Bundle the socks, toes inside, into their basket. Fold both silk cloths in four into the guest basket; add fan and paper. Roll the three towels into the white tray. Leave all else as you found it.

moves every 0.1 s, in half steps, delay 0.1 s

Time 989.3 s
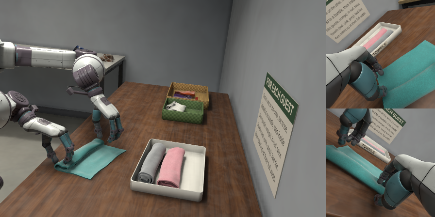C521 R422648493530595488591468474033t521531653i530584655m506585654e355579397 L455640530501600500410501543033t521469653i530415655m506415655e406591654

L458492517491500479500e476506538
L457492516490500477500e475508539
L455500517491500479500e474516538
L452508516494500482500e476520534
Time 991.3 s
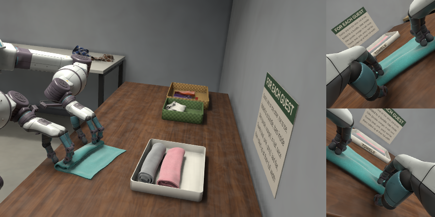C521 R422648493530595488591468474033t521531653i530584655m506585654e355579397 L438649536531595489415532541033t521469653i530415655m506415655e395603669

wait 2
R502500499t500501500i500497500m500498500 Lt500497500i500503500m500502500
Rt500505500i500494500m500495500 L502500499t500494500i500506500m500506500
R503500498i500494500 L503500498i500506500
R504500499t500504500i500494500m500495500 L504500499t500495500i500507500m500506500
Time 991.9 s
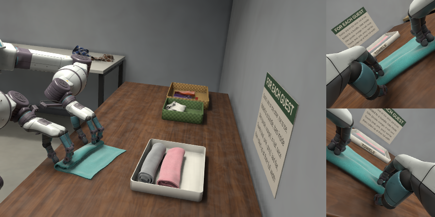C521 R422648493530595488591468474026t522534653i530580655m506581655e355579397 L438649536531595489415532541024t522464653i530420655m506420655e395603669

R504500499t500504500i500494500m500495500 L504500499t500496500i500507499m500506499
R503500500i500494500m500495500 Lt500496500i500507499m500506499
R503500498t500504500i500493499m500495500 L503500498t500496500i500507500m500506500
R503500498t500504500i500493499m500495500 Lt500496500i500505500m500505500
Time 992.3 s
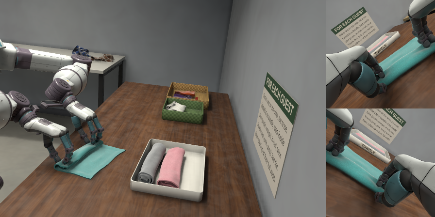C521 R423648493530595488591468474017t522538653i530574655m506576655e355578397 L439649536531595489415532541014t522460653i530426654m506426654e395603669

R503500498t500504500i500494500m500495500 L504500499t500496500i500505500m500505500
R503500500t500504500i500495500m500495500 Lt499496500i500507500m500505500
R503500500t500505500i500494500m500494500 L504500499t499495500m500505500
R503500500t500506500i500492499m500494500 Lt500495500i500507499m500505500
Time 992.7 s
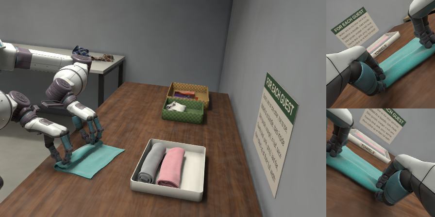C521 R423648493530595488591468474009t522540654i530569656m506570655e355578397 L439648535531595489415532541003t521455653i530433656m506432655e395603668

Rt500503499i500491498m500494499 Lt500495500i500507499m500506500
R502500499i500495498m500493499 Lt500494500m500506500
Rt500506498i500495498m500498499 Lt500493499m500506499
Rt501512498i500493498m500498499 Lt500493499
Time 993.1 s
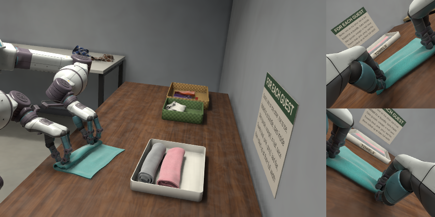C521 R424648492530595488591468474007t521538654i530566655m506564655e355578397 L440648535531595489415532541000t521452654i530438655m505436656e395603668

Rt501517496i499489497m501498498 Li500503499
Rt502519495i499487496m501496498 Lt501490497i499506498m501505498
Lt502485495i499509497m501506497
Ri499487495m500496498 Lt502484494i499510496m501506497
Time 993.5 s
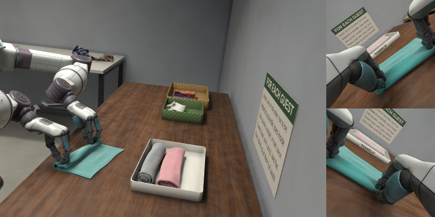C521 R424648493530595488591468474001t519543653i531565656m506565654e355578397 L440648535531595489415532541000t521450654i530438655m506438655e395603668

hold
hold
L501498502t502488496i499507497m500503498
L500492500t502500498i500496500m500493499
L500490500t501514500i500483501m500479502
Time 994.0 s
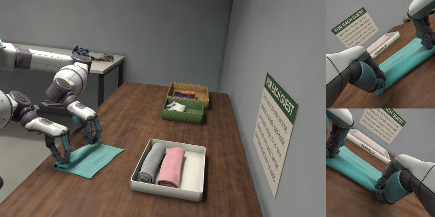C521 R424648493530595488591468474001t519543653i531565656m506564654e355578397 L440648535531595489415532541000t520449653i530438655m506439655e395603668

L498488501t501516500i500480501m500482500
L497486502t500518501i500483501m500486500
L494484502t500510500i500491499m500493499
L494486502
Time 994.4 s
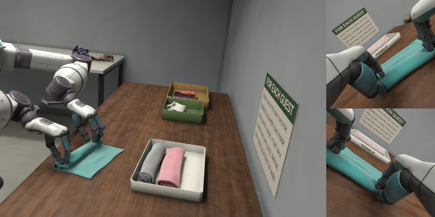C521 R424648492530595488591468474001t519543653i531564655m506565654e355578397 L439645536531595489415532541027t521466653i530418656m506419655e395601669

L492488503t500501500
L488492504i500499500
L485496507e496492508
L486500505
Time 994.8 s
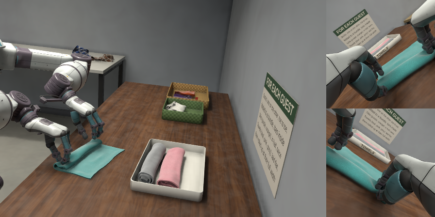C521 R424648492530595488591468474001t519543653i531564655m506565654e354578397 L437643536531595489415532541032t521468653i530416654m506416655e395600670

L494500502
hold
hold
hold
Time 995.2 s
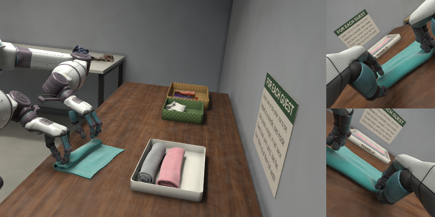C521 R424648492530595488591468474001t519543653i530564655m506565654e355578397 L436643537531595489415532541032t521468653i530416655m506416655e395600670

L500512500t500501500i500498500m500499500
L499524498
L499530498i500499500
L502526499t500501500
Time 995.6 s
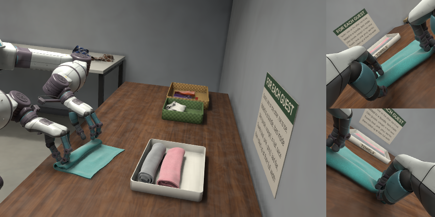C521 R424648493530595488591468474001t519543653i530564655m506565654e355578397 L436646537530595489415532541034t521469653i530414655m506415655e394602670

L502518499
L500508500
hold
hold
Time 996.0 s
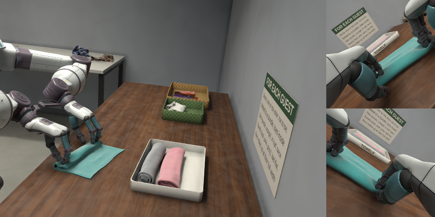C521 R424648492530595488591468474001t519543653i530564655m506565654e355578397 L436649537531595489415532541034t521469653i530414655m506415655e394604670

Lt500499500i500502500m500502500
L503502500t500495500i500505500m500506500
L504502499i500505500
Li500505500m500506500
L502500499t500496500i500505500m500506500
L503502500t500496500i500505500m500506500
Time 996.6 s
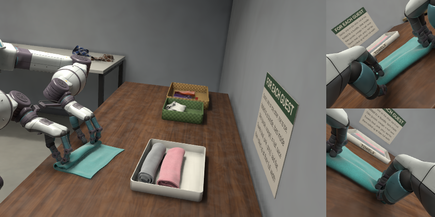C521 R424648492530595488591468474001t519543653i530564655m506565654e355578397 L436649537531595489415532541025t521465653i530419655m506420655e394604670

L504502499t500496500i500506500m500506499
Lt500496500i500506500m500507499
L502502499t500496500i500506499m500506499
L503502500t500496500i500506500m500505500e501494502
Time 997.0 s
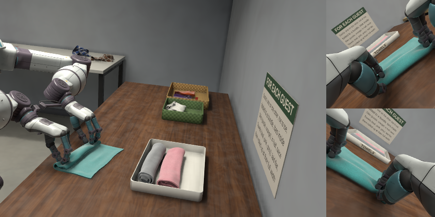C521 R424648492530595488591468474001t519543653i530564655m506565654e355578397 L437649536531595489415532541013t521460653i530426655m506428655e394604669

Lt500496500i500506500m500505500
L503502500t500495500i500505500m500505500
L502504499t500495500i500507500m500506500
Lt500494500i500508499m500507499
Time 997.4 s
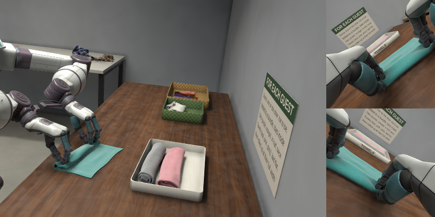C521 R424648492530595488591468474001t519543653i530564655m506565654e355578397 L437649536531594489415533541004t521456654i530431655m505432655e394603669

Lt500494500i500508499m500507499
Lt500493499m500502498
Lt500496499m501503499
Lt500490497i499507498m501506498
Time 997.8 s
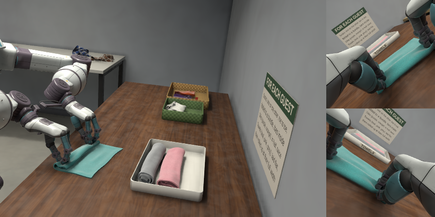C521 R424648492530595488591468474001t519543653i530564655m506565654e355578397 L438649536531594489415533541000t522454654i530436655m505434655e394603669

Lt501485495i499510496m501508497
Lt501483494i499512495m500508496
Li500510496
hold
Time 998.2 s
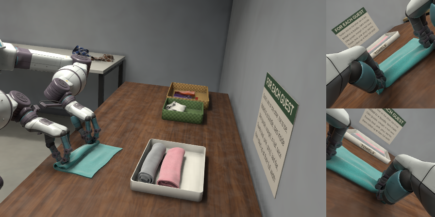C521 R424648493530595488591468474001t519543653i530564655m506565654e355578397 L437649536531594489415533541000t521450653i530439654m505437655e394603669

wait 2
L501498502500498503500t502489496i499507497m501504498
L501492502501498504500t501500499i500495501m501494500
L501488502502498506500t500514500i500483501m501487500
L501486502502498506500t500518501i499478501m500480501
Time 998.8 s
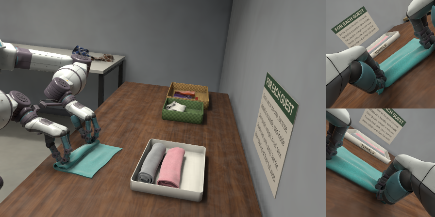C521 R424648493530595488591468474001t519543653i530564655m506565654e355578397 L437648536529595489414531540000t521451653i531437655m506434654e395602669

L498484501502498506500t500517501i498480501m500484500
L496484501502498506500t500508500i499489499m500490500
L494484499502496506500i500497499
L494484502503496508500m500499500
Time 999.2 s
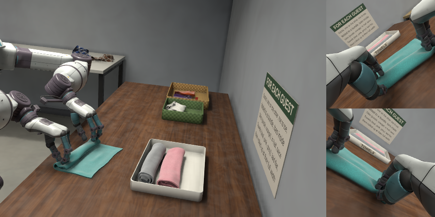C521 R424648492530595488591468474001t519543653i530564655m506565654e355578397 L437645537525596491412527539032t521468653i530416655m506416655e396600668

L490490503504496509500
L486496505504496512500e506484495
L488502504e503490498
Le502492499
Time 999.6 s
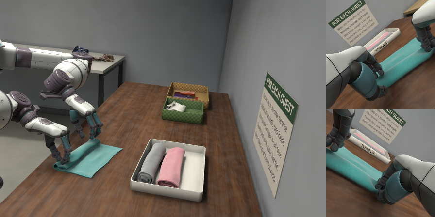C521 R424648492530595488591468474001t519543653i530564655m506565654e355578397 L434643538519598494409520537032t521468653i530416655m506416655e397597667

hold
hold
hold
L502512499
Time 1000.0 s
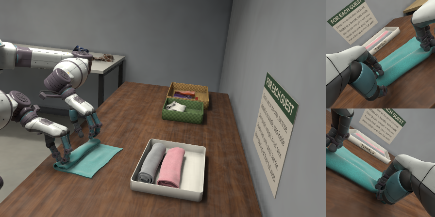C521 R424648492530595488591468474001t519543653i530564655m506565654e355578397 L434643538519598494409519537032t521468653i530416655m506416655e397597667

L504526499
L504534499
L502530499
L500520500
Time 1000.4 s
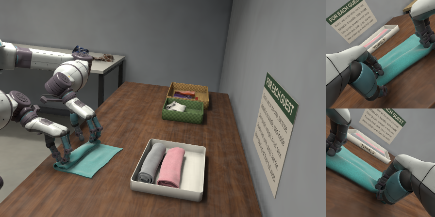C521 R424648493530595488591468474001t519543653i530564655m506564654e355578397 L435649538518598494409519537032t521468653i530416655m506416655e397600667

L500508500
hold
hold
L503502498t500497500i500503500m500504500
L506502498t500495500i500505500m500505500
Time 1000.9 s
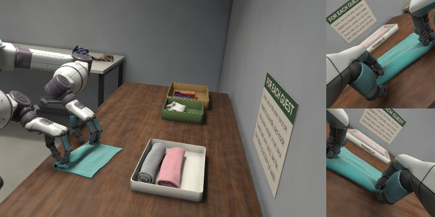C521 R424648493530595488591468474001t519543653i530564655m506565654e355578397 L435650537519598494409520537031t521468653i530416654m506416654e397601667

L508502497m500505500
L506504498t500496500i500505500m500505500
L507504500t500496500i500505500m500505500
L507504500
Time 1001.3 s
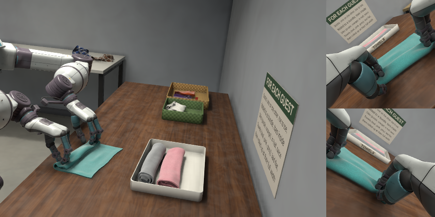C521 R424648492530595488591468474001t519543653i530564655m506565654e355578397 L436649537519598494409520537020t521462653i530422655m506422654e397601666

Lt500499500i500501500m500501500
L503504500t500495499i500503499m500502499
Lt500499500i500501500m500501500
Lt500497499i500502499
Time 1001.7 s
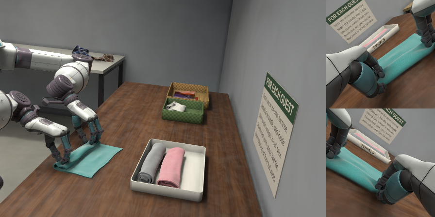C521 R424648492530595488591468474001t519543653i530564655m506565654e355578397 L437649537519598494409520537013t522459653i530425654m506425654e397601666

Lt501493498i499505499m500502500
Lt501489497i499508498m500504499
Lt501491498
hold
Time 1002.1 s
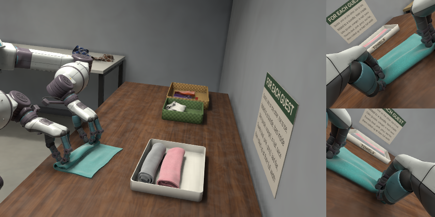C521 R424648492530595488591468474001t519543653i530564655m506565654e355578397 L437649537519598494409520537003t523452651i529430653m506426654e397601666

Lt499499500i500503500
L500504500t500496499i500504499m500503499
L503504500t500494498i500505498m500504499
L504504499i500505498
L504504499m500504499
L506504501
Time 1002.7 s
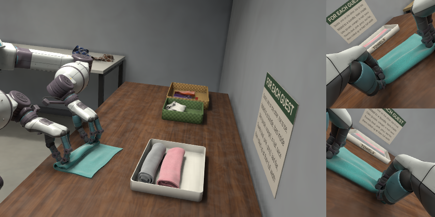C521 R424648493530595488591468474001t519543653i530564655m506565654e355578397 L437649537519598494409520537002t523451651i529431653m506428653e397601666

L507502500
hold
hold
Li500505499
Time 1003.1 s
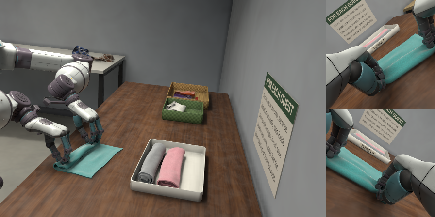C521 R424648493530595488591468474001t519543653i530564655m506565654e355578397 L438649536519598494409519537000t523452651i529431653m506430653e398601666

hold
hold
Lt500493498i500505498
Lm500502500
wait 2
R504498499503498508500 L506500501502500506500e505486496
R508494497506496518500 L507494500503500510500
R511490494508496524500 L509490498504500512500
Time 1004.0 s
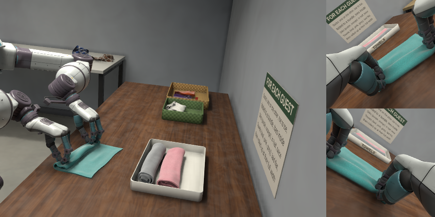C521 R424648493527596490592471474001t519543653i530564655m506564654e354578397 L438649536516599495409517537000t523451651i529432653m505431653e398600665

R512490496508496524500e487476493 L506490498504502512500t500493498
R510490497508496524500t504516495e487474490 L507486500503502510500m501502499
R511488494508496524500e489478496 L509486498504500512500
R512486493511498524500e488484494 L512486496505500516500t500493498
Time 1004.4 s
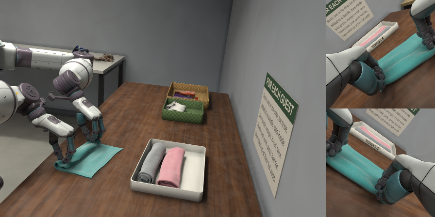C521 R425646492508600496597491476001t519543653i530564655m506564654e351573395 L439647536507600498408507538000t523451651i529432653m506432653e400596663

R518484494511500524500e494480495 L517480492504500522500i500506498m500501500
R518488494511500524500e498486501 L516488495505500526500e516482478
R519486495511498524500e501488502 L519486495506500528500e516476475
R519484495511498521500 L520482493505500524500t500493498m500501500e515474473
